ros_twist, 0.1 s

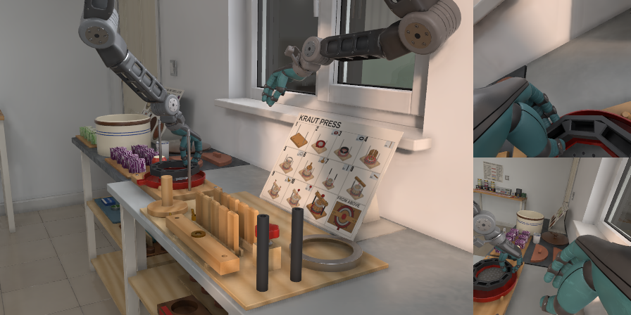R 399 -67 312, -3 45 -89, 87 45 20, 20, tips 15 29 124, 23 64 125, 6 64 126, -10 40 66. L 508 220 82, -6 5 -100, -83 56 8, 21, tips 16 -28 124, 23 -64 125, 6 -64 125, -10 -43 55. Base. Camera -1046 -229 466, 96 17 -22, 18 -98 0

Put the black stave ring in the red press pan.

right_twist: {linear: {x: 0.000, y: 0.000, z: 0.000}, angular: {x: 0.00, y: 0.00, z: 0.00}}
right_gripper: {position: 0.020}
right_thumb: {thumb_x: 0.000, thumb_y: 0.000, thumb_z: 0.000}
right_index: {index_x: 0.000, index_y: 0.000, index_z: 0.000}
right_middle: {middle_x: 0.000, middle_y: 0.000, middle_z: 0.000}
right_ring: {ring_x: 0.000, ring_y: 0.000, ring_z: 0.000}
left_twist: {linear: {x: 0.002, y: 0.000, z: -0.021}, angular: {x: -0.02, y: 0.02, z: -0.03}}
left_gripper: {position: 0.006}
left_thumb: {thumb_x: 0.000, thumb_y: 0.000, thumb_z: 0.000}
left_index: {index_x: 0.000, index_y: 0.000, index_z: 0.000}
left_middle: {middle_x: 0.000, middle_y: 0.000, middle_z: 0.000}
left_ring: {ring_x: 0.000, ring_y: 0.000, ring_z: 0.000}
cmd_vel: {linear: {x: 0.000, y: 0.000}, angular: {z: 0.00}}
